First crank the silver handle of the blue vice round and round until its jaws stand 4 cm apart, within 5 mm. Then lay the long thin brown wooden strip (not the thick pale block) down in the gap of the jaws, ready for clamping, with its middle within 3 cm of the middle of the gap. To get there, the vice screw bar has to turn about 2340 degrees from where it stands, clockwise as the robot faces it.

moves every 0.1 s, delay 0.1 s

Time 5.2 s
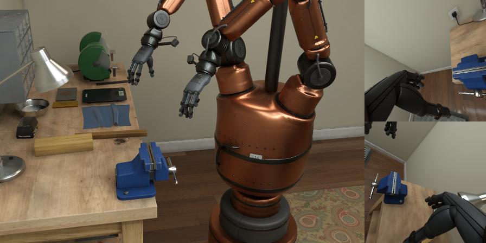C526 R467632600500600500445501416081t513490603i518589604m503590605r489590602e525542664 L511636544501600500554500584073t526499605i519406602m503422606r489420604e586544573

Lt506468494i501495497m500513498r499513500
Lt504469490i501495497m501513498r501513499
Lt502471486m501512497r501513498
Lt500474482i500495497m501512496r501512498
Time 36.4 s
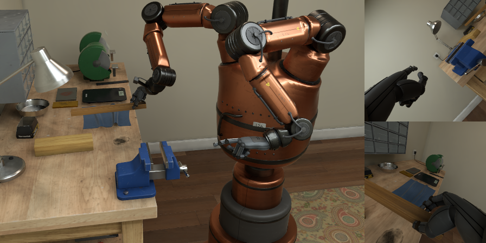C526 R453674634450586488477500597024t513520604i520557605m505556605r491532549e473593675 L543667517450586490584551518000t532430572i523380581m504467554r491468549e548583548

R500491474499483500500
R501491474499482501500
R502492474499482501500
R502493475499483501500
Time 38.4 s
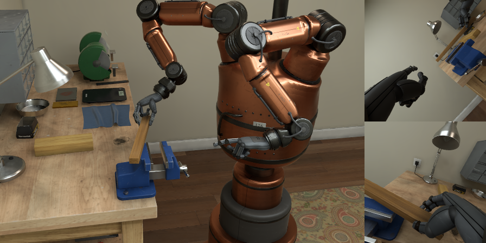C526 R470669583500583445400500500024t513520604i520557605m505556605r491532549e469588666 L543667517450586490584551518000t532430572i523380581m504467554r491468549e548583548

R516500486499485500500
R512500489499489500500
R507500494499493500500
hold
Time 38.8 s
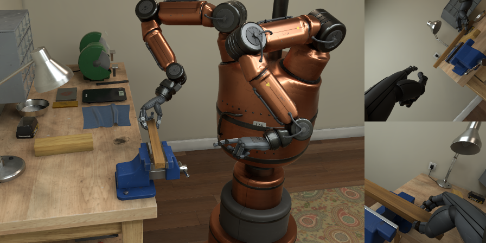C526 R476669577511583446402500480024t513520604i520557605m505556605r491532549e468588664 L543667517450586490584551518000t532430572i523380581m504467554r491468549e548583548

R501499500
hold
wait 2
R499504500499500500500
R499510499498500501500
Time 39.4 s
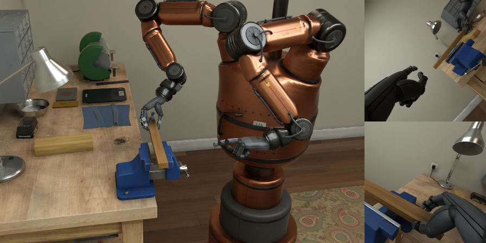C526 R477670577512583445402500478024t513520604i520557605m505556605r491532549e468588664 L543667517450586490584551518000t532430572i523380581m504467554r491468549e548583548

R499512499498500502500
R499513499498500502500
R499516499499500502500
R500519499
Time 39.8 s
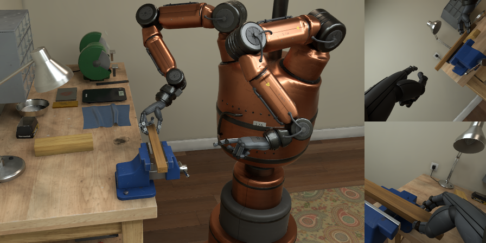C526 R476675576510582444402497478024t513520604i520557605m505556605r491532549e469594664 L543667517450586490584551518000t532430572i523380581m504467554r491468549e548583548

R500521500
R500521500
R501520499
R501518499e505519500
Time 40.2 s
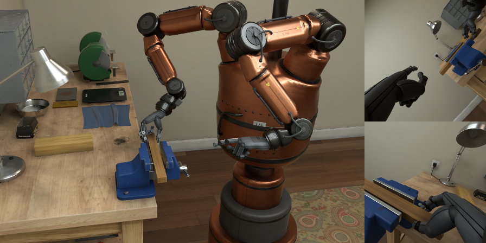C526 R476684576509582444403496478024t513520604i520557605m505556605r491532549e470603664 L543667517450586490584551518000t532430572i523380581m504467554r491468549e548583548

R500512499499501500500e505516502
R500507499e504511502
R500503499e502505501
Re501502500
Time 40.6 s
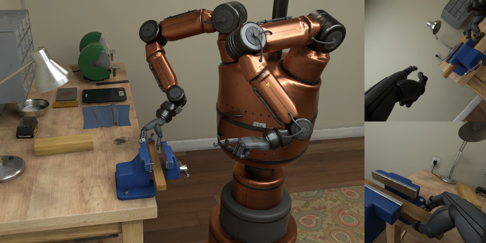C526 R476690575509582443402496479024t513520604i520557605m505556605r491532549e472609664 L543667517450586490584551518000t532430572i523380581m504467554r491468549e548583548

hold
hold
hold
R500501501 L500501500
R500503501e500504501 L500503500e500503500
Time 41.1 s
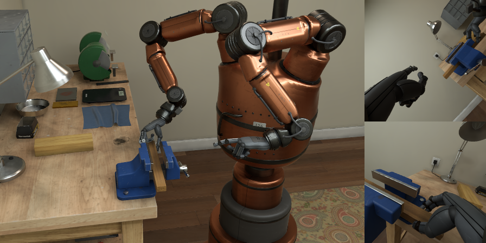C526 R476691575509582443402496479024t513520604i520557605m505556605r491532549e472610664 L543667517450586490584551518000t532430572i523380581m504467554r491468549e548583548

Re500503501 L501503500
hold
R500499500 L500499500
Rr501500500
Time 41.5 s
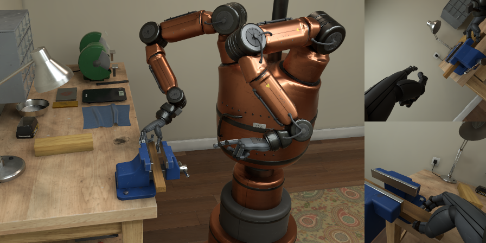C526 R476692575509582443402496479024t513520604i520557605m505556605r491532549e472610664 L543668517450586490584551518000t532430572i523380581m504467554r491468549e548584548

hold
Rt503527490i499487496m499484493r501500499
R501499500500500500500t501514496i499494498m500492497
Rt500499500i500501500m501500500r499500500
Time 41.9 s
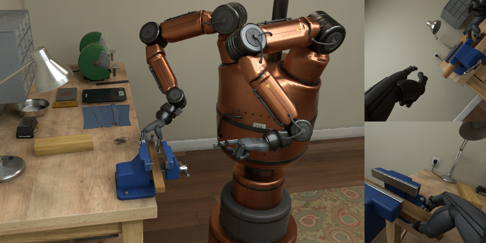C526 R476692575509582444402496479025t513519604i520557605m504556605r492532549e472610664 L543668517450586490584551518000t532430572i523380581m504467554r491468549e548584548

Rt500498500i500503500m501503500
Rt500497500i500504500m500505500
Rt500490499i500512500m500512499r500501503
Rt500483499i500517500m500518499r500501504
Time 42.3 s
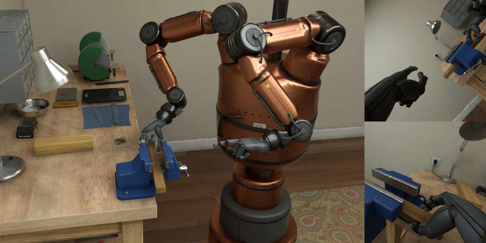C526 R476691575509582444402496479032t513516604i520561605m505560606r491532549e472610664 L543668517450586490584551518000t532430572i523380581m504467554r491468549e548584548

Rt500487500m500514500r501501504
R500500500i500507500r500501504
hold
hold
